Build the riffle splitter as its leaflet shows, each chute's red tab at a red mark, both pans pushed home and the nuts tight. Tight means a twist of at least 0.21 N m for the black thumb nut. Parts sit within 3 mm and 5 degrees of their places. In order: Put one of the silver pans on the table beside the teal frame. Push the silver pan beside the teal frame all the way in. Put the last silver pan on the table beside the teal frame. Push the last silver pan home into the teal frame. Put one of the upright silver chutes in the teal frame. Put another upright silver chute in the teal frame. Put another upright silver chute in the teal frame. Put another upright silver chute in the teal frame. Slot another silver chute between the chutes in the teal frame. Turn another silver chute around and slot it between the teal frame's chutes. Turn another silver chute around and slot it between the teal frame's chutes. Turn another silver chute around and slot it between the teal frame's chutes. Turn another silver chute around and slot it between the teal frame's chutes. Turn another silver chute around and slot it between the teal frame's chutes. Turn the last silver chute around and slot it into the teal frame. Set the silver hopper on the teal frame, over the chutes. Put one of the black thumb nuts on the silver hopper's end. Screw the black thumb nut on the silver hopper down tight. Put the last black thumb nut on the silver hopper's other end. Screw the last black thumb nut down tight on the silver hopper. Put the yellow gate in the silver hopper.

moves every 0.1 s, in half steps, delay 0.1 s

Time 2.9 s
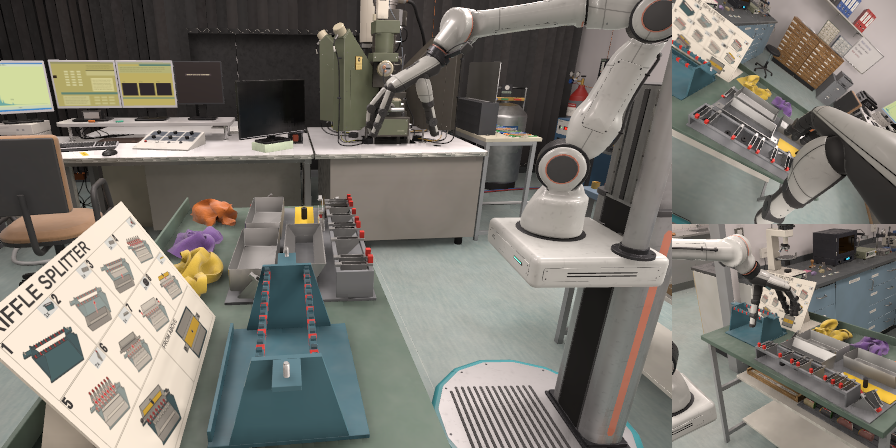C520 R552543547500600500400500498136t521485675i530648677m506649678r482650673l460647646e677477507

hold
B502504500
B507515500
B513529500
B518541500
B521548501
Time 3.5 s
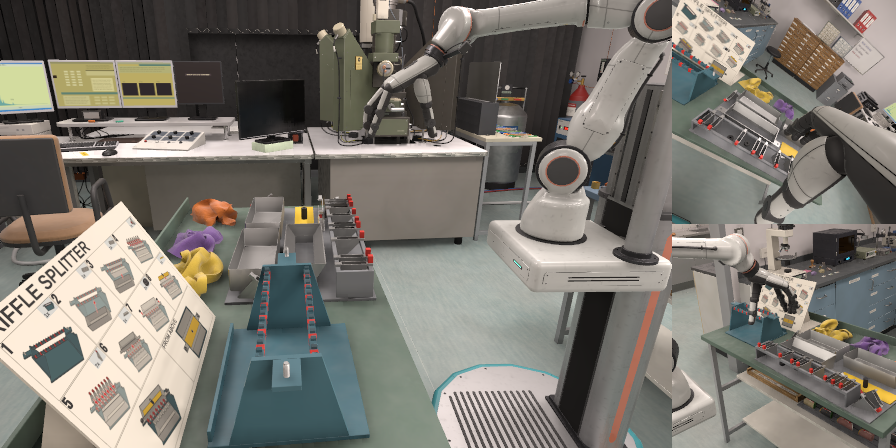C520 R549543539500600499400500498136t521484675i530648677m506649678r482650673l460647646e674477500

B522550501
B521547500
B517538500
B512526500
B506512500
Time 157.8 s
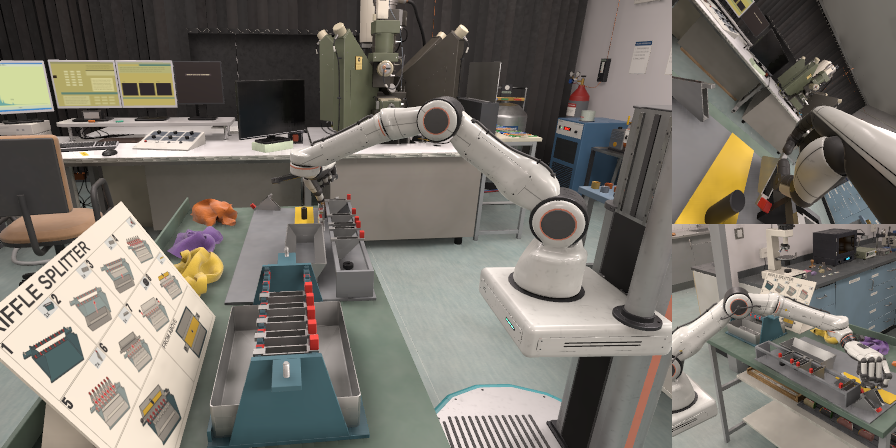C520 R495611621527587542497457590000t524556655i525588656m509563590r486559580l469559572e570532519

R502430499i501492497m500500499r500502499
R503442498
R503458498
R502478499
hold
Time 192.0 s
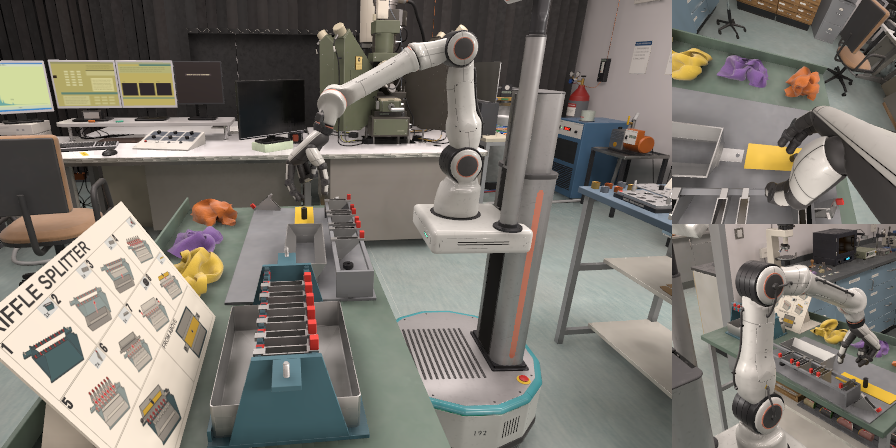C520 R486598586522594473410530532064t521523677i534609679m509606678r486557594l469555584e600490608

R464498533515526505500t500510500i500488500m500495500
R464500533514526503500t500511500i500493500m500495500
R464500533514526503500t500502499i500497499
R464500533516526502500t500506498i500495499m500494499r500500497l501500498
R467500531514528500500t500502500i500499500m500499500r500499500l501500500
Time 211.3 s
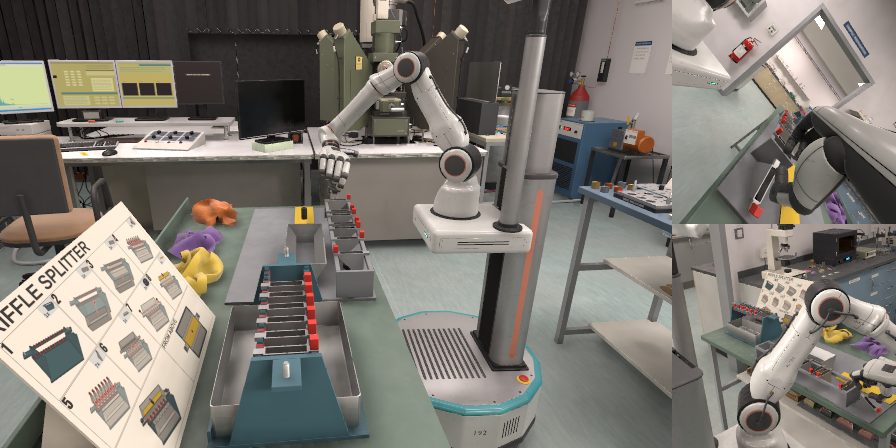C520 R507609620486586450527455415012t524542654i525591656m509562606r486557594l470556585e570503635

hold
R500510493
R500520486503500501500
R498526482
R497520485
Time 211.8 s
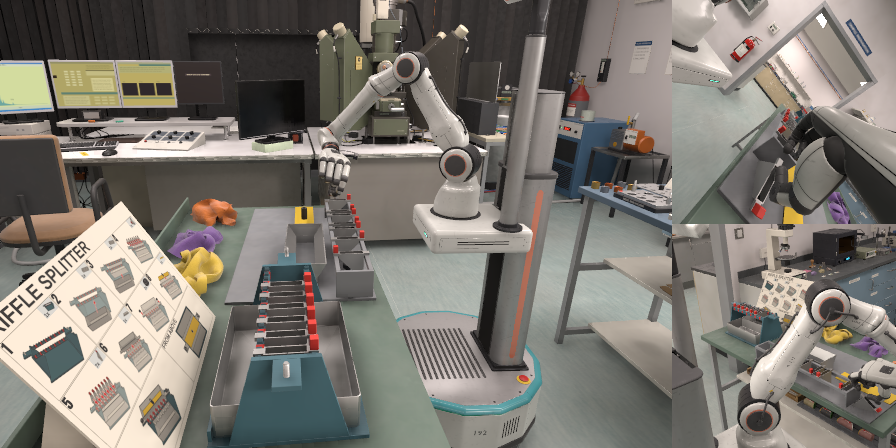C520 R507612618487586451528456415012t524542654i525591656m509562606r486557594l470556585e570504635

R500512493
hold
Rt501500501
Rt501502501i500497500
Rt500504501i500495500
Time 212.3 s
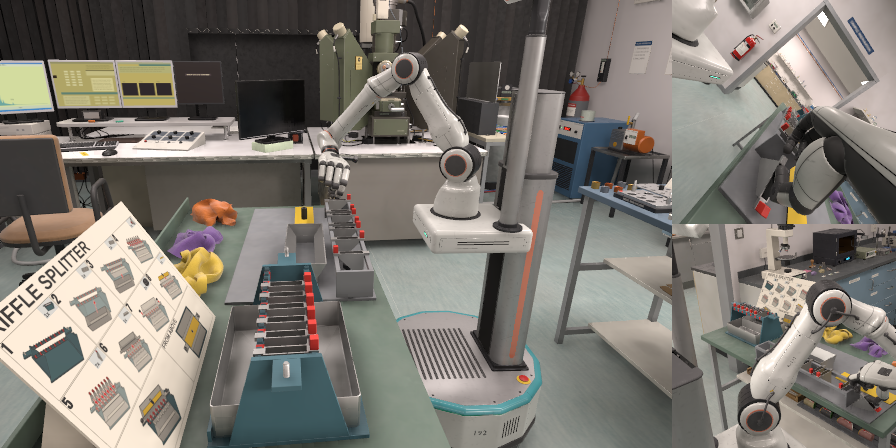C520 R507614616486586451528456414012t524543654i525591656m509562606r486557594l470556585e568504635

Rt500504500
Rt500504500i501495500
Ri500495500
Rt500503500i500499500
Rt500503500
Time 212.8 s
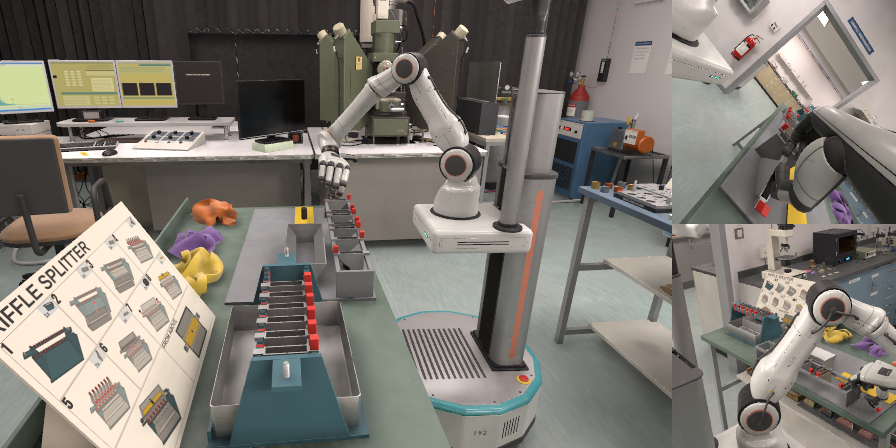C520 R507614617486586452528456414005t524547655i525584657m509562605r486557594l470556585e568504635

Rt500504500
Rt500504500
Rt501504500
Rt501504500
hold
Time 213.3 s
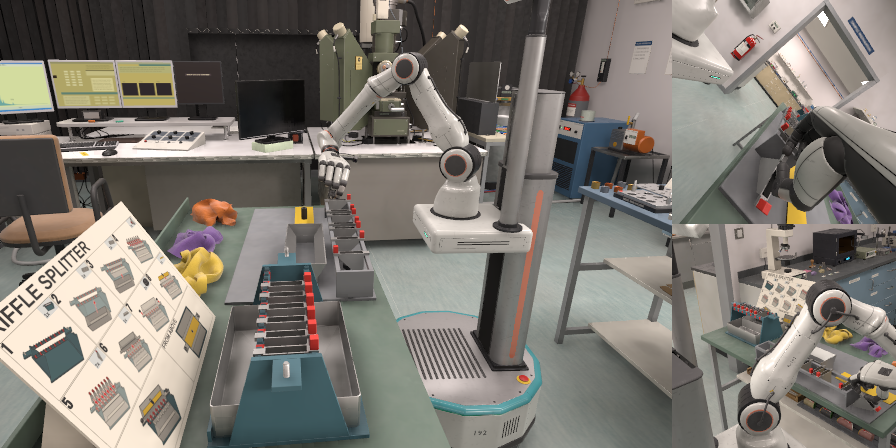C520 R507614617486586452528456414003t524550655i525586657m509562606r486557594l470556585e569504635

Rt500504500
hold
Ri500499499
hold
Rt501500499i501497498
Rt501503498i501493497m500500497r500501497l500500497
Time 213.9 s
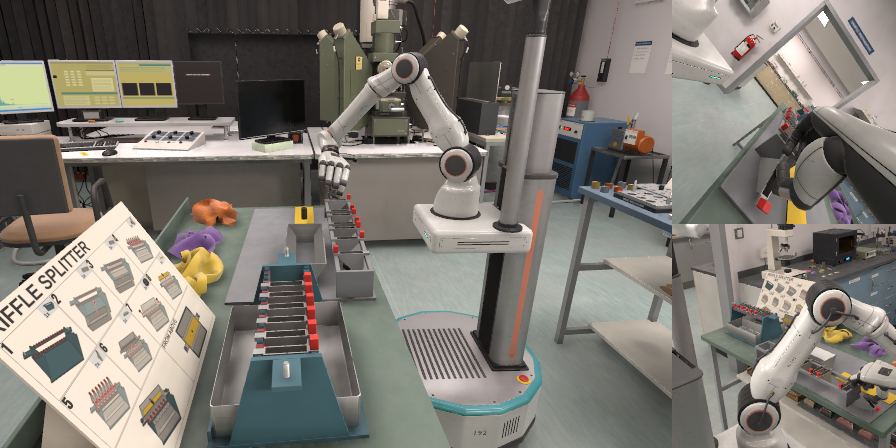C520 R507614617486586452528456414002t524551655i525587657m509562606r486557594l470556585e569504635

Rt501507497i501491496m500499495r500500496l501500496
Rt501508497i501492497r500500496l501501496
Rm500500495r500500496l501501496
Rm500500495r500500496l501501496
Rm500500496r500501496l501501497
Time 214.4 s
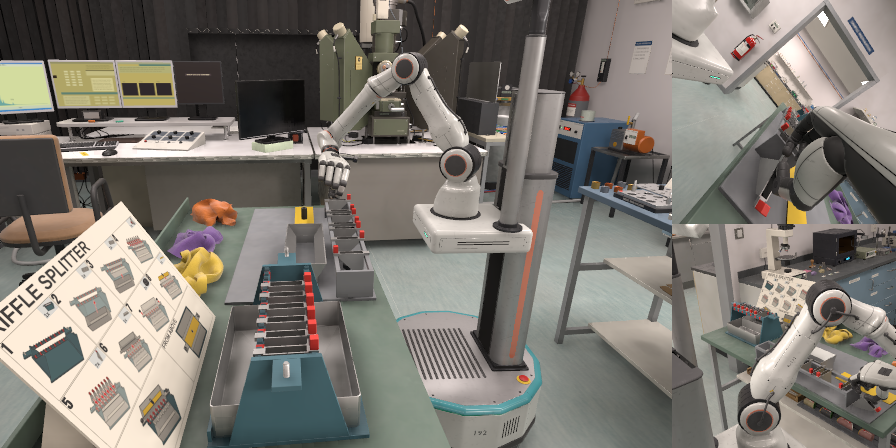C520 R507614617486586452528456414000t524551654i525584656m509561600r486557589l470557580e568504635

Rm500500496r500501496l500501497
Rm500500496r500501496l500501497
Rm500500496r499501496l500501497
R502498499m500501497r499501497l500501497
R501494502
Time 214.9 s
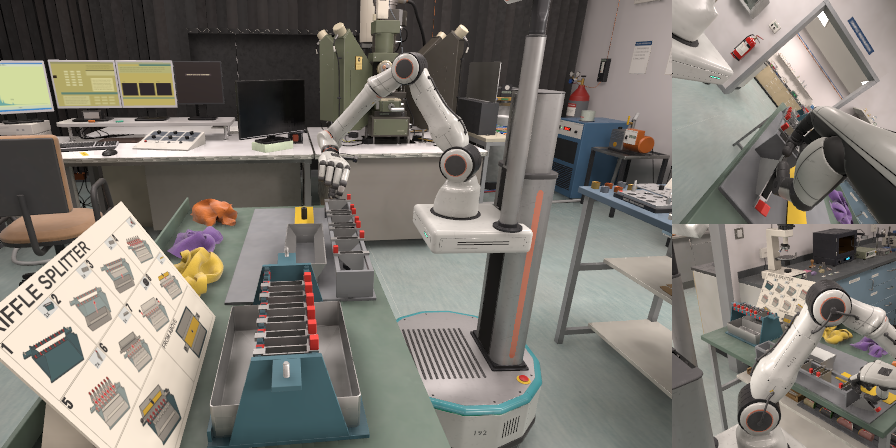C520 R507614617486586452528456414000t524551654i525584656m509561592r486558582l470558574e568504635

R500488504t501509496i501492496m500502498r500502498l500501499
R500482504
R501472502
R502460499
R502442499
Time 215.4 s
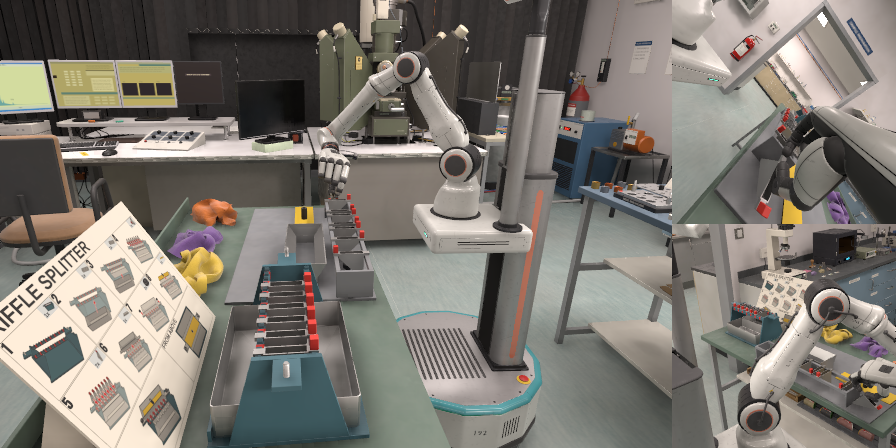C520 R506610617486586451527456414001t524551655i526583656m509563590r486560580l469560572e570503634

R502430499
R502438499
R503458501
R500480500
R500494500
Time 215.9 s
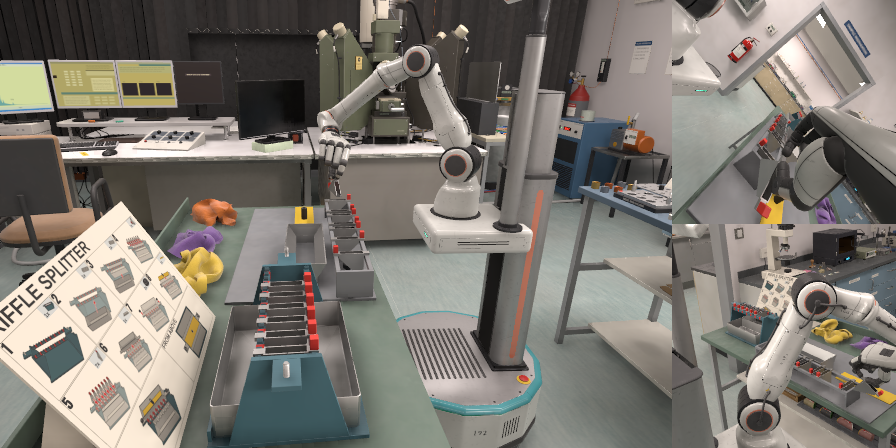C520 R507595617486586452528457414001t524551655i526583656m509563590r486560580l469560572e577499630

R502500499
hold
hold
hold
R502488499
R502476499
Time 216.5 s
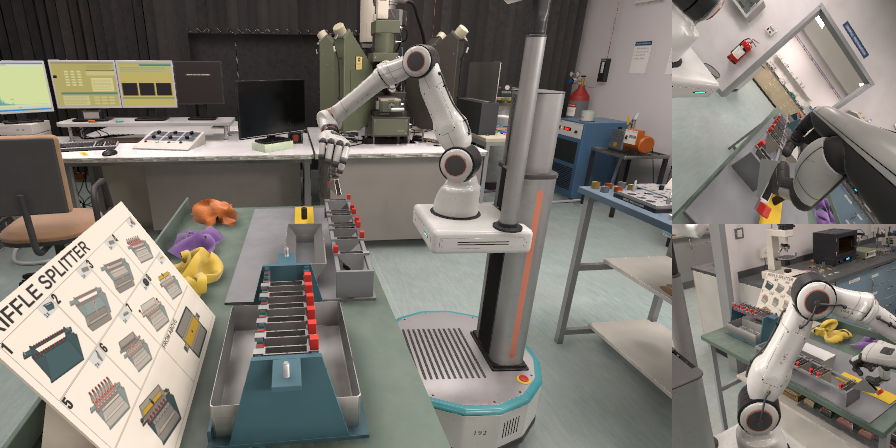C520 R506595617486586451527456414001t524551655i526583656m509563590r486560580l469560572e577499630

R503464501
R503458501
R500464500
R502476499
R502486499500500500500
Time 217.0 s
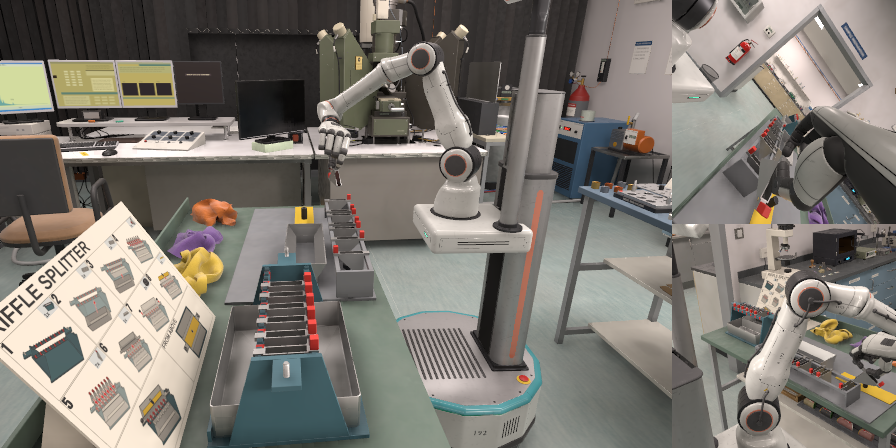C520 R507586617486586452527456414001t524551655i526583656m509563590r486560580l469560572e580497628

hold
hold
Rt502510495i501493497r499501499
hold
B500505500
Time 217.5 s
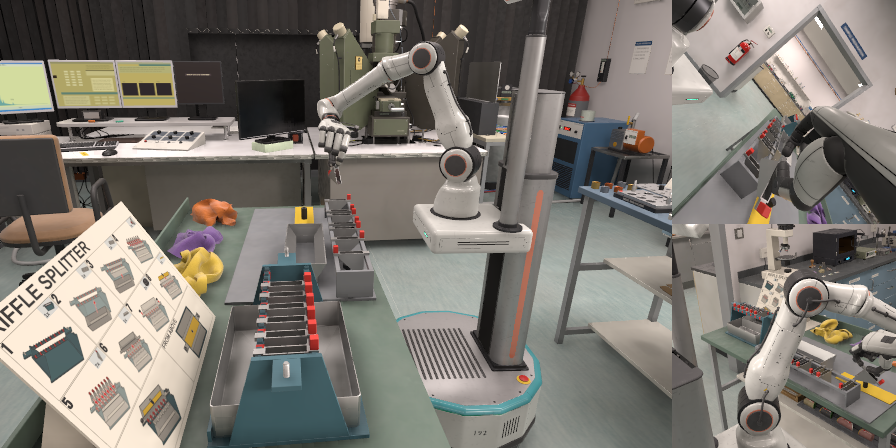C520 R507585617486586452527456414001t524551655i526583656m509563590r486561580l469560572e581496628

B500513500
B499522500
B499531500
B499539500
B498546499
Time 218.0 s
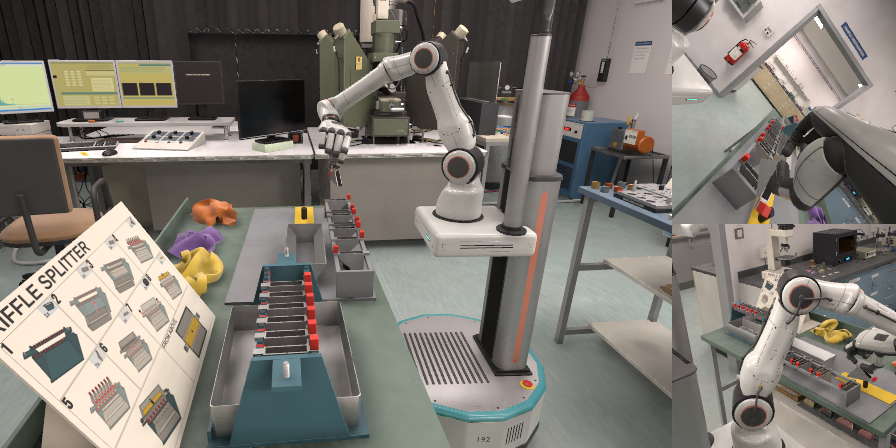C520 R507585609486586451527456414001t524551655i525583656m509563589r485561579l469560572e581497619

B498552499
B498558500
B498563500
B498567500
B498569499
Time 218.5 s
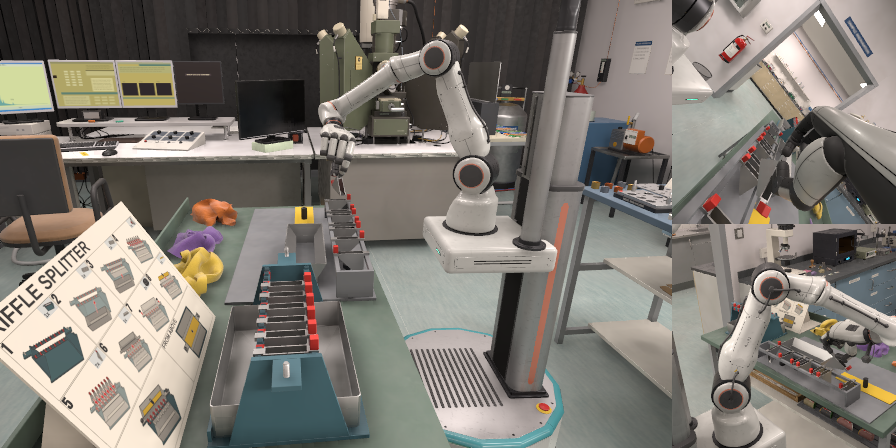C520 R509585579486586451527456414001t524551655i525583656m509563589r485561579l469560572e583497589

B498570499
B498570500
B498567500
B498564499
B498561499
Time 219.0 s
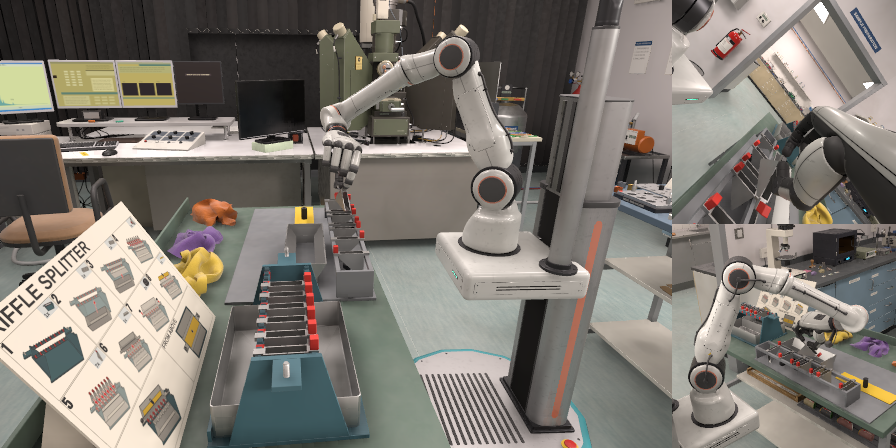C520 R511585542486586452527457414001t524551655i525583656m509563589r485561579l469560572e586497552

B498556500
B498549500
B498541500
B499533500
B499524500
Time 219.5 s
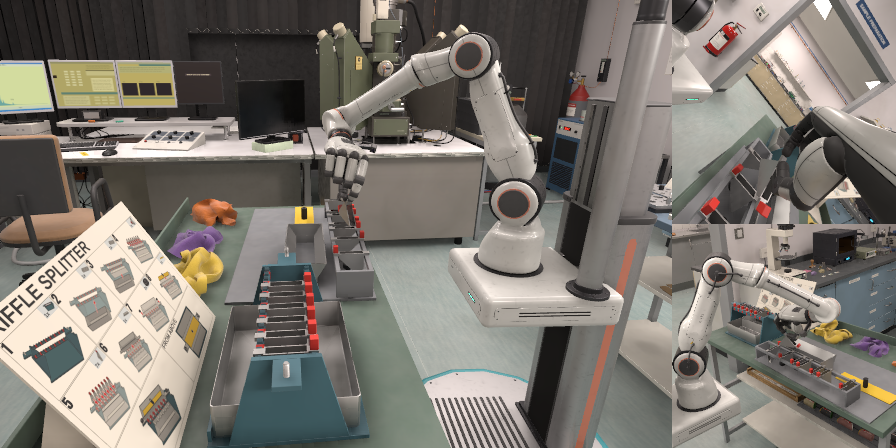C520 R513585513486587452527457414001t524551655i525583656m509563589r485561579l469560572e588496524

B499516500
hold
hold
hold
hold
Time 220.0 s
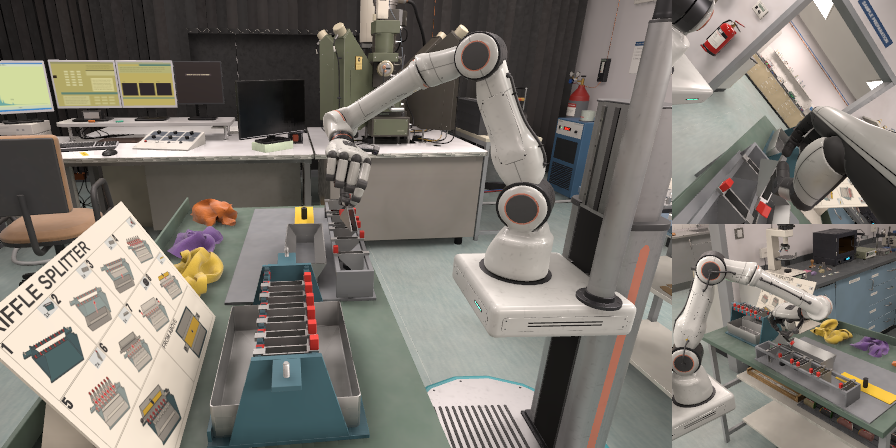C520 R514585506486587452527457414001t524551655i525583656m509563589r485561579l469560572e588496516

hold
R499482498
R495468496501498502500
R494472494504490509500
R493484493506482517500
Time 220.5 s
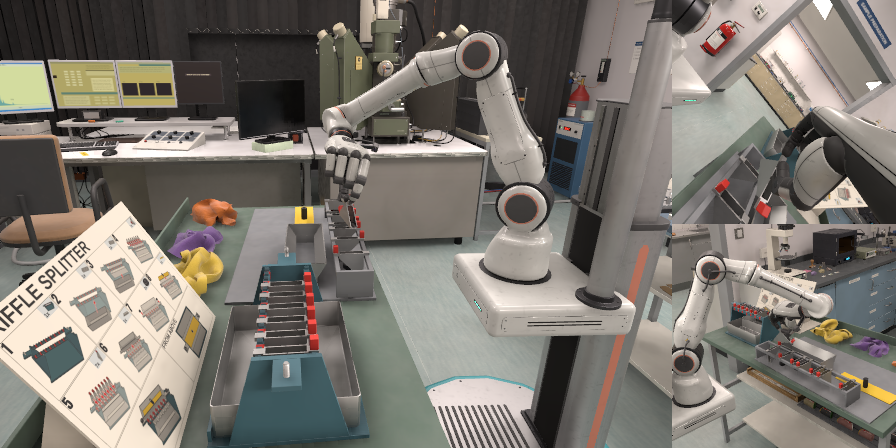C520 R513581506485586452528457414001t524551655i525583656m509563589r485561579l469560572e589496516

R490492492508476523500
R487492492509474525500
R485494488509474525500
R485494488511474524500
R485496488509474525500
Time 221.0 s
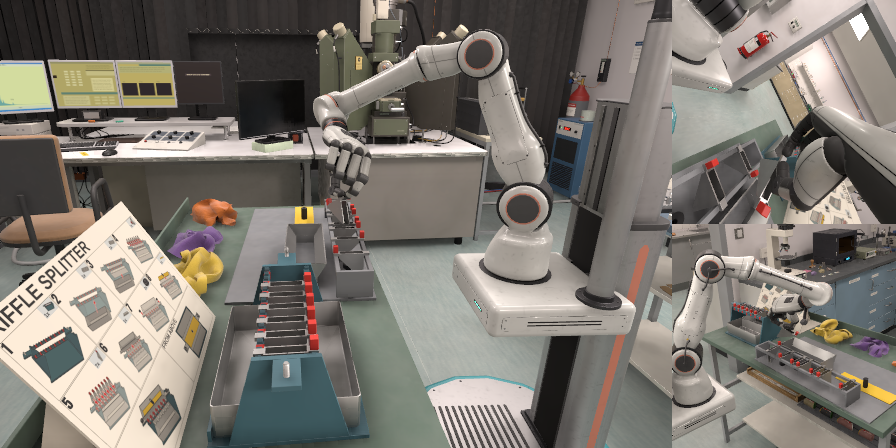C520 R509579504477586454553472420001t524551655i525583656m509563589r485561579l469560572e589496513

R485496488508474523500
R485498488507472522500
R482498488507472522500
R482498488505472523500
R484496486506472524500
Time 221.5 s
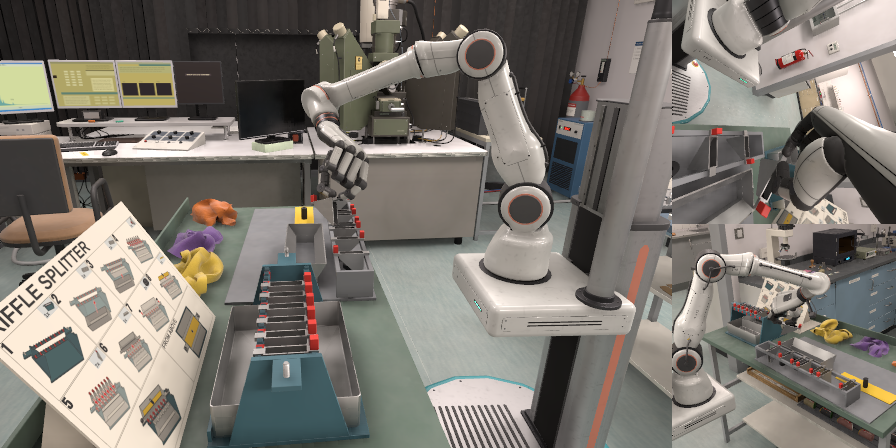C520 R504578501470584454576492436001t524551655i525583656m509563589r485561579l469560572e587496510

R486496485507472522500
R485496484507472522500
R483496485504472521500
R483496485504470521500
R483496485504470521500
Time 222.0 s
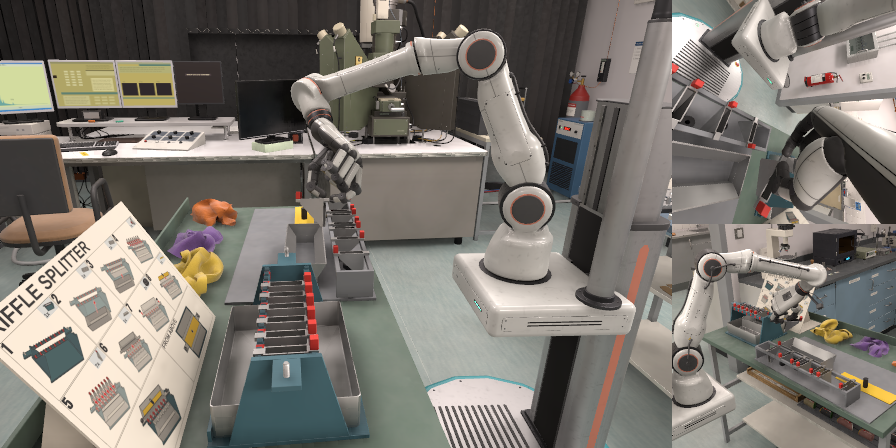C520 R499577496466579449590513459001t524551655i525583656m509563589r485561579l469560572e586496508

R484494482504470521500
R485494484504470521500
R486494483504470521500
R485494481503470519500
R484492479505468518500t501511494i501493498
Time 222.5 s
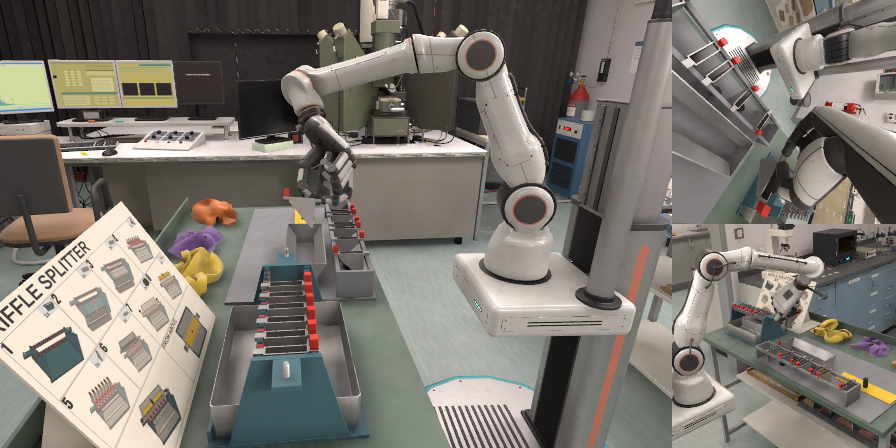C520 R494576491467575442594532488001t524551655i525583656m509563589r485561579l469560572e584496505

R485494481505468518500
R487494480502468518500
R487492480502470518500
R486492478502470518500
R488492477504468517500
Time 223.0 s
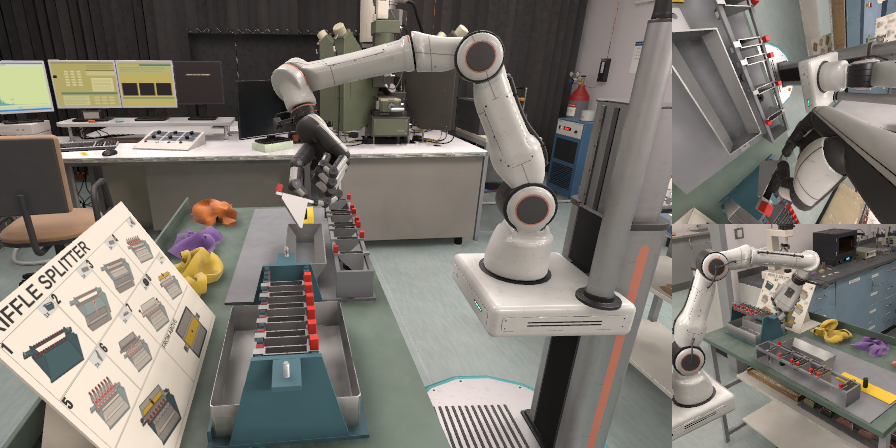C520 R490575485474571435586548517000t524552654i525584657m509563589r485561579l469560572e582497503

R489494479504468517500
R489494479504468517500
R488492477503466515500
R489492476503466515500
R489492476503468515500
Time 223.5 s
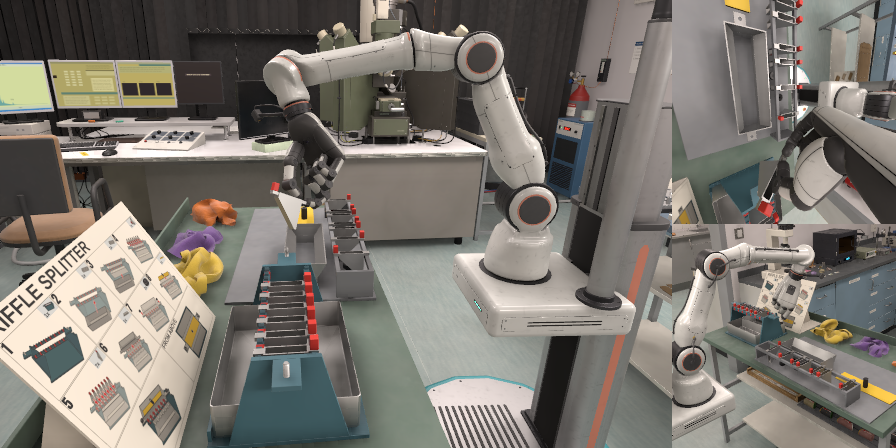C520 R487573479485570430568558544000t524552654i525584657m509563589r485561579l469560572e580498500

R492490477503468515500
R492492477503468515500
R497494488501482509500
R501496497
hold
